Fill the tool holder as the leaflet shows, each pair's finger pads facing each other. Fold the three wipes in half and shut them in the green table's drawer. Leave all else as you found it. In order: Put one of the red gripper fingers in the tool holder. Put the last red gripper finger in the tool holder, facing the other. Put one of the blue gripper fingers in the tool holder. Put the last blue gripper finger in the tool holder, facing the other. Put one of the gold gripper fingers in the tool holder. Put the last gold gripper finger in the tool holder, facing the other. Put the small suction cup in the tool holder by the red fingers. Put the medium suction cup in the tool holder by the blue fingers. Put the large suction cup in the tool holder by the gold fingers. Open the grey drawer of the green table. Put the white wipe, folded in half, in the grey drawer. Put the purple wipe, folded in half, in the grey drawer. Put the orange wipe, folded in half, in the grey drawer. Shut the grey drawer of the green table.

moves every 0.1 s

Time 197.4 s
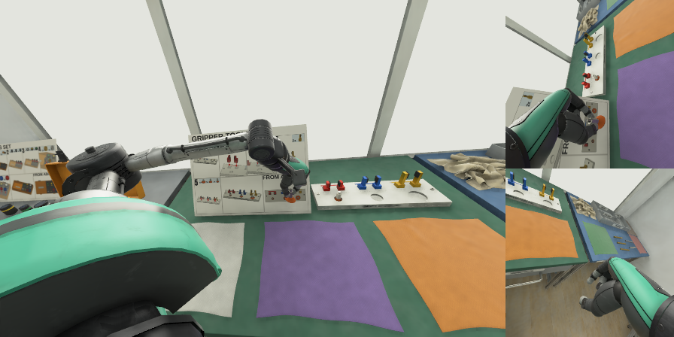C532 R609574233501600500575500566015t515526624i515569625m506543574r490541566l479539560e586538132 L517584343486598516412495453001t516465624i516443625m507455563r490457556l478458551e417540325 E549526

L492499499 B509492504
L492499499500501500500 B508493504
L493500500 B507493504
L493500500 B506494503
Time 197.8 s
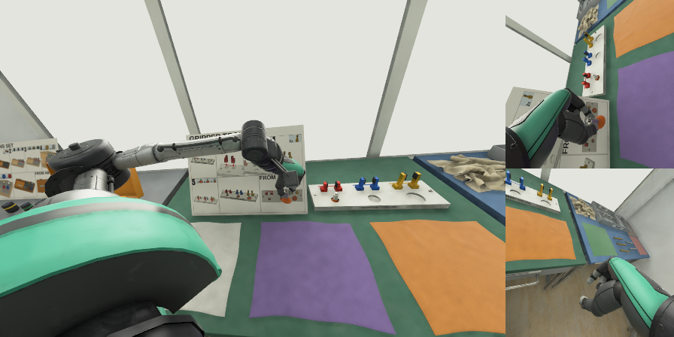C532 R609574233501600500575500566015t515526624i515569625m506543574r490541566l479539560e587538132 L514584343486598516412495453001t516465624i516443625m507455563r490457556l478458551e414537322 E549526

L494499499 B506495503
L496499500500501500500 B505496502
L497500500 B504496502
L497500500
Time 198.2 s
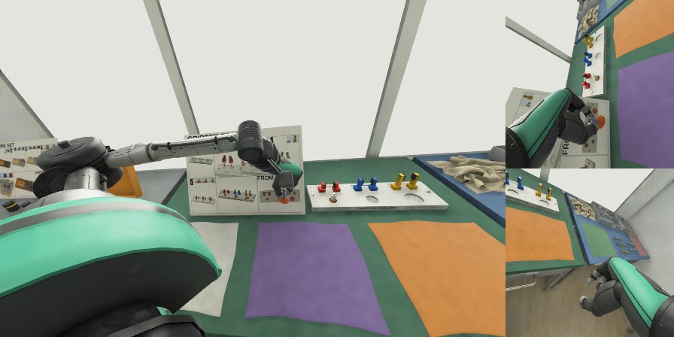C532 R609574233501600500575500566015t515526624i515569625m506543574r490541566l479539560e586538132 L512584343486598516411495454001t516465624i516443625m507455563r490457556l478458551e412535320 E549526

B501499501
hold
hold
hold
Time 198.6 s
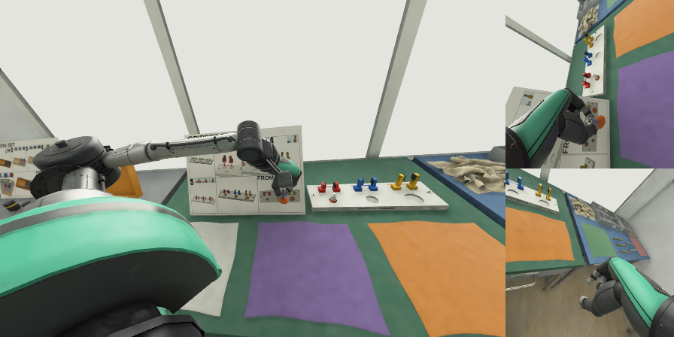C532 R609573233501600500575499566015t515526624i515569625m506543574r490541566l479539560e587538132 L512584343486598516411495454001t516465624i516443625m507455563r490457556l478458551e412534320 E549526

L508500500
L517501501500499500500
L528502502
L535502503500498500500
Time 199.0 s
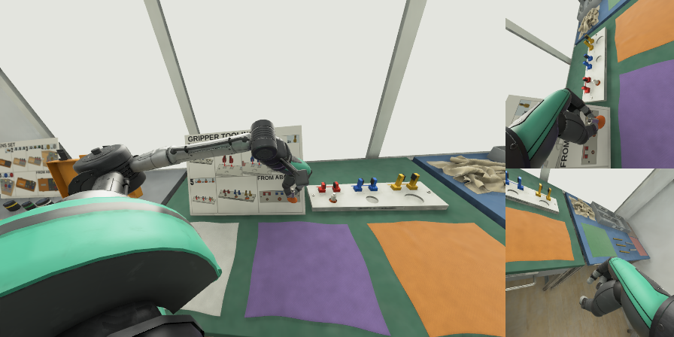C532 R609573233501600500575499566015t515526624i515569625m506543574r490541566l479539560e587538132 L521584343486598516412495453001t516465624i516443625m507455563r490457556l478458551e419542325 E549526

L538503503501498500500
L539503502501498500500
L539502502501498500500
L539502502501498500500
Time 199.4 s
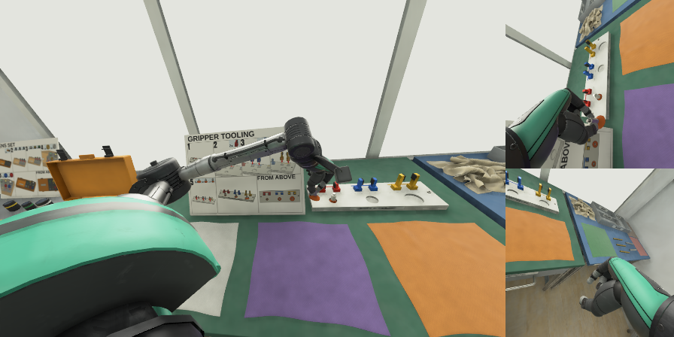C532 R609573233501600500575499566015t515526624i515569625m506543574r490541566l479539560e587538132 L537585344485598516413495450001t516465624i516443625m507455563r490457556l478458551e439557333 E549526

L538503502
L538503503501499500500
L538502503501498500500
L538502502501498500500e539504500
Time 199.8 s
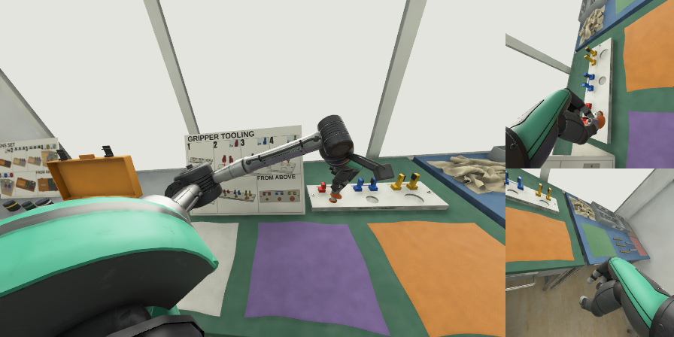C532 R609573233501600500575499566015t515526624i515569625m506543574r490541566l479539560e587538132 L554587346484597516415494448001t516465624i516443625m507455563r490457556l478458551e458563334 E549526

L538503503501498499500e537501498
L538503504
L536506507
L535509511
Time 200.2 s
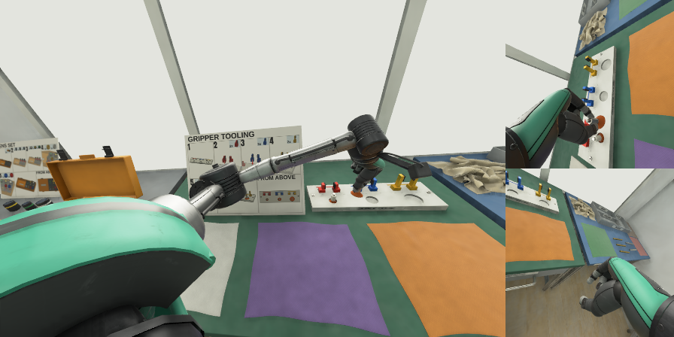C532 R609574233501600500575499566015t515526624i515569625m506543574r490541566l479539560e587538132 L570589348483597516416494447001t516465624i516443625m507455563r490457556l478458551e474564333 E549526

L535510513
L534510513
L532513512
L528515511
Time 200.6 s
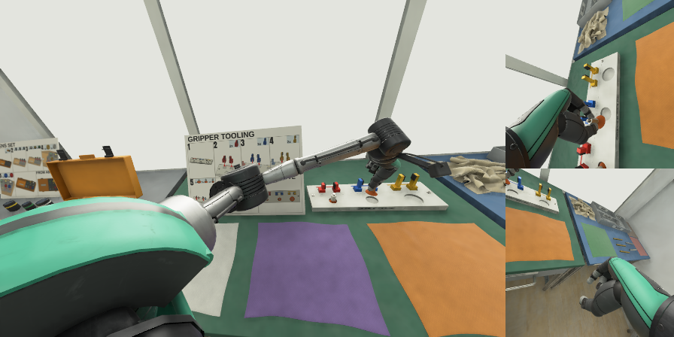C532 R609574233501600500575499566015t515526624i515569625m506543574r490541566l479539560e587538132 L585594353483597516416494447001t516465624i516443625m507455563r490457556l478458551e487563329 E549526

L518517508
L508517505
L502511503
hold
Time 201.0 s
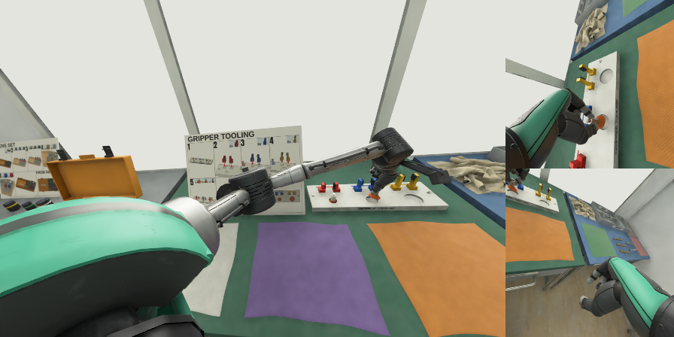C532 R609574233501600500575499566015t515526624i515569625m506543574r490541566l479539560e587538132 L588600355484597516415495447001t516465624i516443625m507455563r490457556l478458551e491565326 E549526

hold
hold
L499501501
L499502501
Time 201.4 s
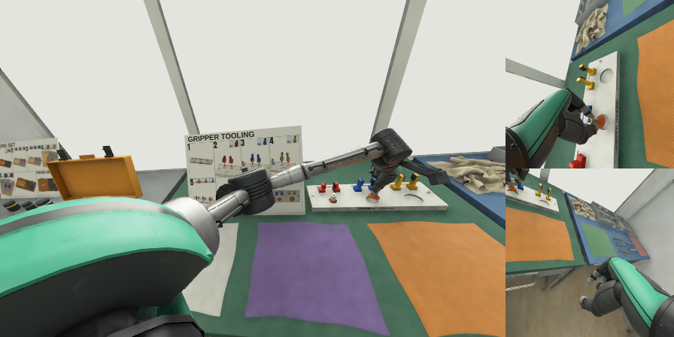C532 R609574233501600500575499566015t515526624i515569625m506543574r490541566l479539560e587538132 L588600355484597516415495447001t516465624i516443625m507455563r490457556l478458551e491565326 E549526

L500503501
L500504501
L500504501
L500504501
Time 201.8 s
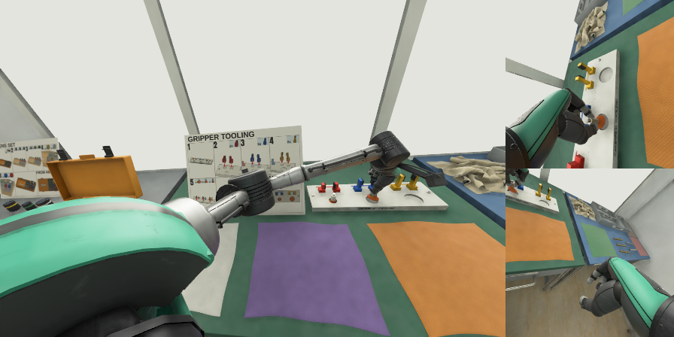C532 R609574233501600500575499566015t515526624i515569625m506543574r490541566l479539560e587538132 L588602356484597516415495447001t516465624i516443625m507455563r490457556l478458551e491566326 E549526

L500504501
L500505500
L500504500
L500502500
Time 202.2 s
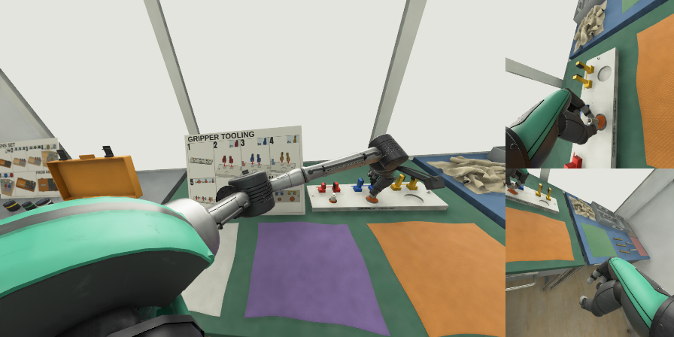C532 R609574233501600500575499566015t515526624i515569625m506543574r490541566l479539560e587538132 L588604356484597516415495447001t516465624i516443625m507455563r490457556l478458551e491566326 E549526

hold
L499500500
hold
hold
L501500500
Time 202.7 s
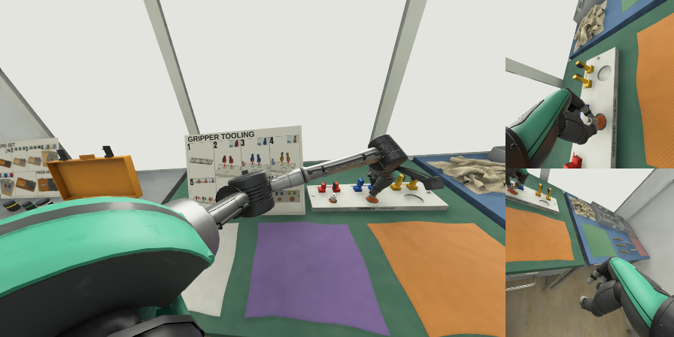C532 R609574233501600500575499566015t515526624i515569625m506543574r490541566l479539560e587538132 L588604356484597516415495447001t516465624i516443625m507455563r490457556l478458551e491566326 E549526

hold
hold
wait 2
L500501500t501486495
hold
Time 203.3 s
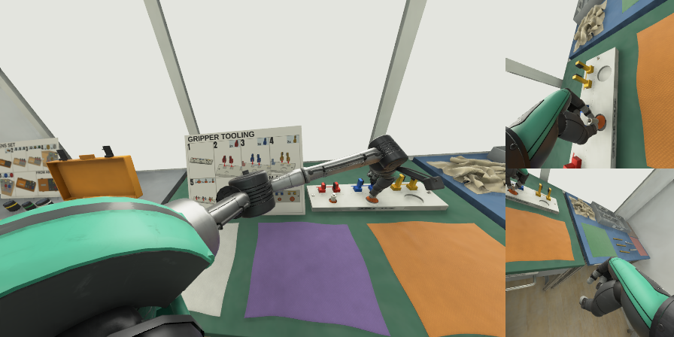C532 R609574233501600500575499566015t515526624i515569625m506543574r490541566l479539560e587538132 L589605356484597516415495447001t516465624i516443625m507455563r490457556l478458551e491566326 E549526

L500502500
L499502500
L499502500
L500502500
